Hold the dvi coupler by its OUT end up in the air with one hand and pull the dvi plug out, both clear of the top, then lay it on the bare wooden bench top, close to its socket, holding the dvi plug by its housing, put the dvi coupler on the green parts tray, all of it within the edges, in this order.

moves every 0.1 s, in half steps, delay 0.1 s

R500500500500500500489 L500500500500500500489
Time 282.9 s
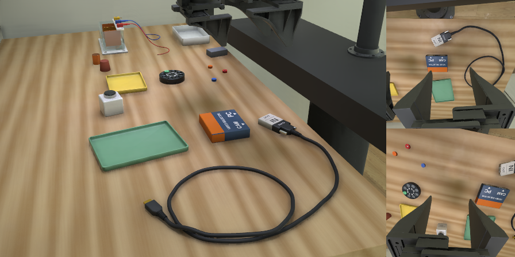C529 R514579501499600499536499407075 L540564454499600499535500406075

R502502497497494501500 L501502498502506504500
R507504490491484503500 L504506498503516509500
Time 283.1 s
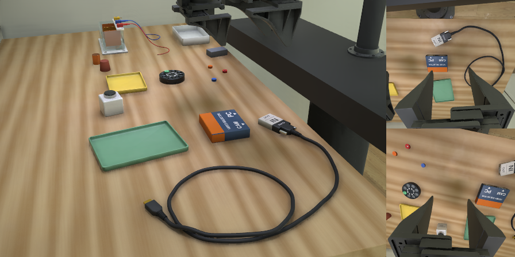C529 R514579501499600499536499407064 L540564454499600499535500406064

R512506486485474504500 L508510496506524516500
R518502481481466506500 L511508495508530523500
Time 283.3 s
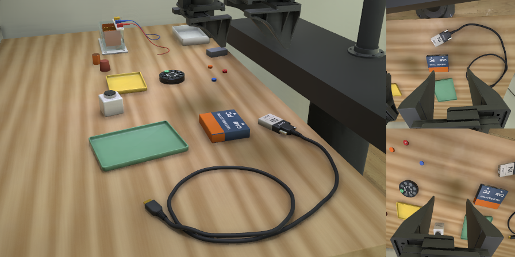C529 R515580500498600496542497409064 L540566453496600500529502404064

R520500478478462507500 L511508498509534526500
R521500476478462507500 L509510497509536526500
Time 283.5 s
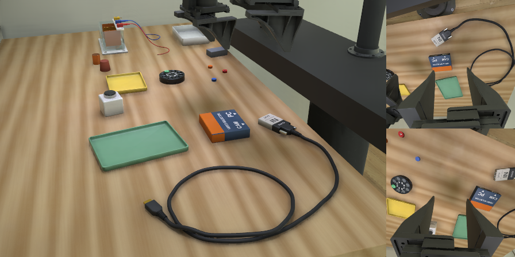C529 R516581498497599490552493415064 L541567453488599504518506402064

R519500476478462507500 L511512495510534524500
R520500475477462506500 L512512496510534524500
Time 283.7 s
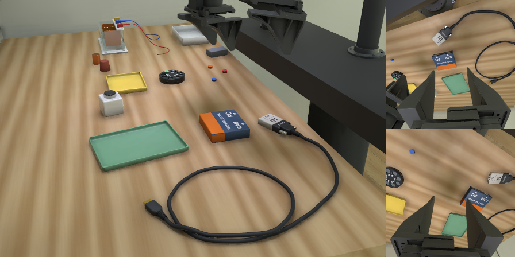C529 R518582496497598483563489423064 L542568453481598509505510401064

R521500476477462506500 L512512496510536524500
R520502478477462508500 L509510497509536526500
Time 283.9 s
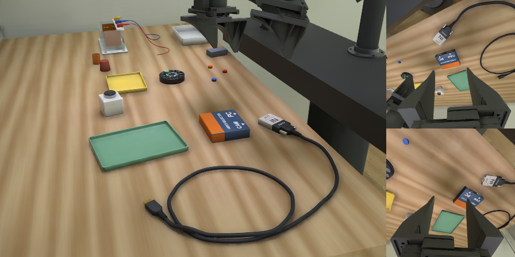C529 R520582494497597475572485432064 L543569452475596514493513401064

R520502478477462508500 L511512495509534526500
R523500477477462506500 L512512496511536527500
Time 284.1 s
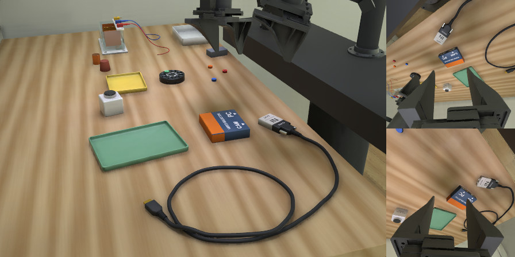C529 R521583492498595469580483443064 L544570452469593520480515403064

R523500477477462506500 L512512496510536524500
R521502476478462507500 L511510498510536524500
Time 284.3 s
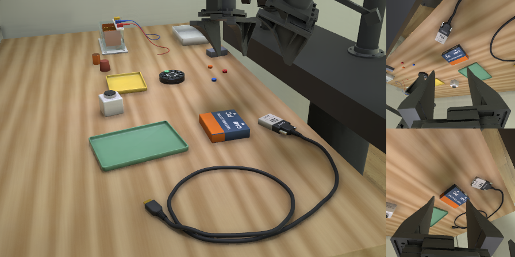C529 R523584490501592462587481455064 L545571451464589528467516407064

R523504477478460507500 L511512498509536526500
R523504477477460506500 L511512498509534526500
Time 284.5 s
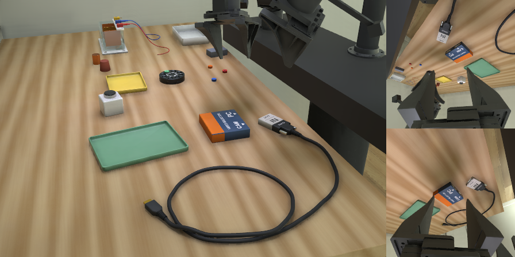C529 R525585487504590456593480468064 L546572451461585535455516412064

R522506479477462506500 L509510497509534526500
R522508479477462508500 L509510497510534524500
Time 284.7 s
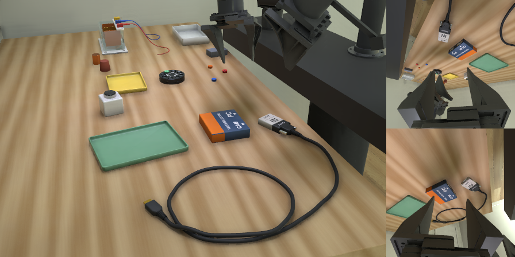C529 R527586485508587451596480482064 L547574451459581542444514418064

R522510479477462508500 L511510498508532523500
R525512478477460506500 L511510498508528520500
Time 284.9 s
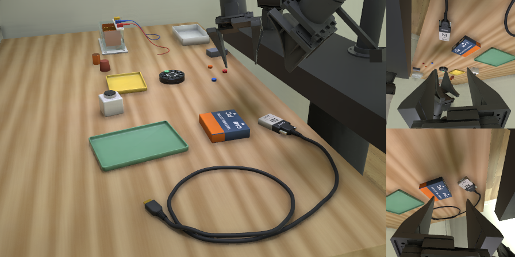C529 R529587483512583446598482495064 L548575450458577549434511426064

R523512477477460506500 L508506498507522517500
R523516477478462507500 L507504500507518515500
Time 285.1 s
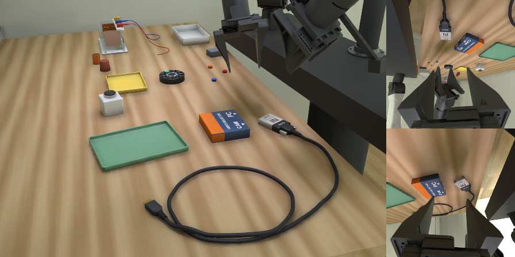C529 R531589481518579442598484509064 L549576450458573554427509432064

R524522480478462507500 L507504500503512509500
R524530483481462506500 L506504502502506504500
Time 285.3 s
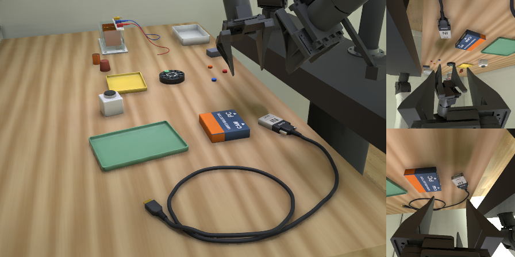C529 R532589479523575438597489522064 L549576450457570558423506436064

R525532485484462506500
R526532487485462504500
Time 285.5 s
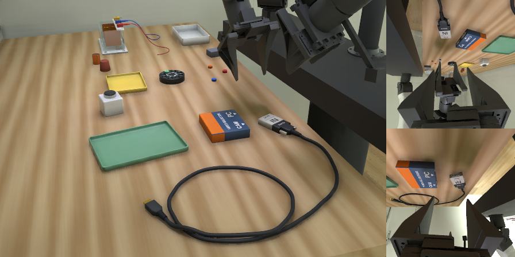C529 R534591477529571436593494535064 L549576450458569558422505437064

R524528487485464504500
R521524488485468504500
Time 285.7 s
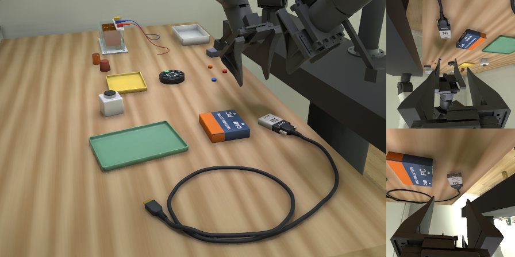C529 R536594475535568436589498546064 L549576450458569558422505437064

R520520489488474504500
R517518493492480502500
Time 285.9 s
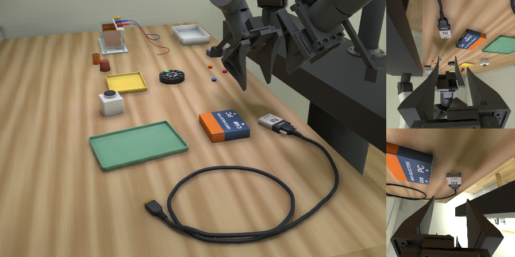C529 R537595473540566436584502555064 L549576450458569558422505437064

R514516497494486501500
hold
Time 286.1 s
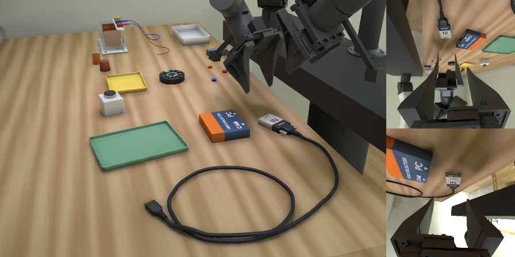C529 R539596473543564437580505559064 L549576450458569558422505437064

hold
R507512500499496497500
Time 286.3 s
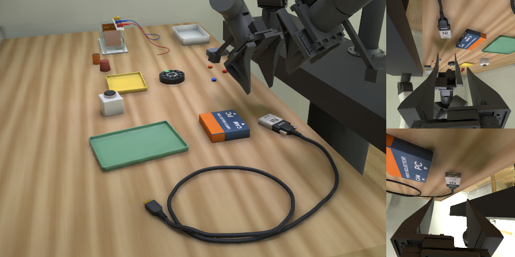C529 R539596473543564437580506560064 L549576450458569558422505437064

R514528490499492497500
R522546482498488496500
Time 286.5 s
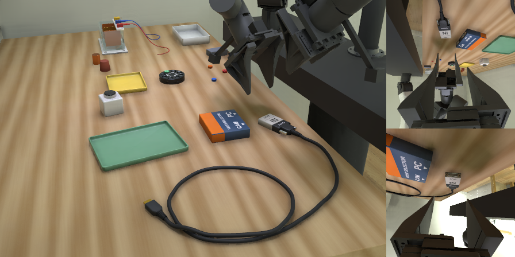C529 R539597472544564437579506561064 L549576450458569558422505437064

R524558475497486498500
R523558474495488497500
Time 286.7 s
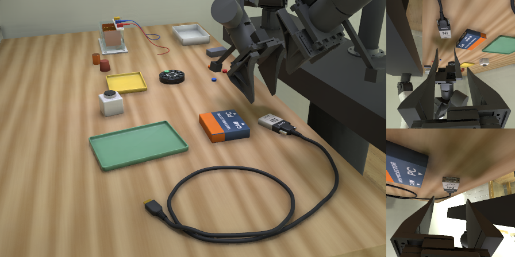C529 R541602471547563439577504564064 L549576450458569558422505437064

R516552480497492498500
R512548489
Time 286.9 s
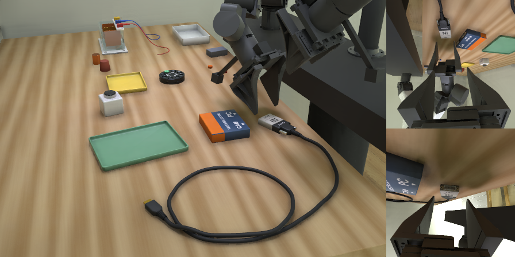C529 R543608469550562440575504566064 L549576450458569558422505437064

R509540494
R508532498501496498500
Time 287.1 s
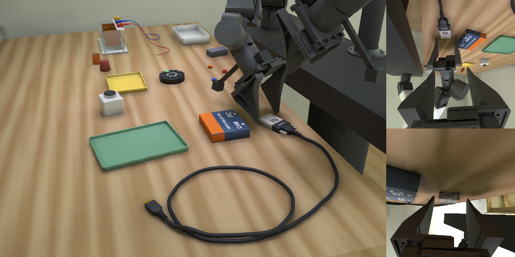C529 R544612468550562440574505567064 L549576450458569558422505437064

R507522505
R507518505
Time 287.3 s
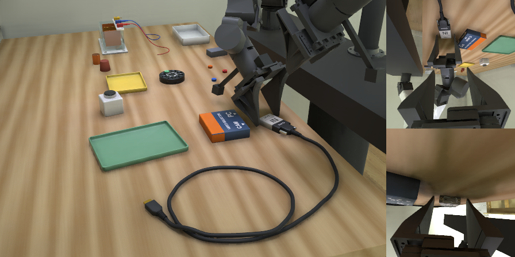C529 R544613468550562440574505567064 L549576450458569558422505437064

hold
R507518505503498499460
R507518505503498499460
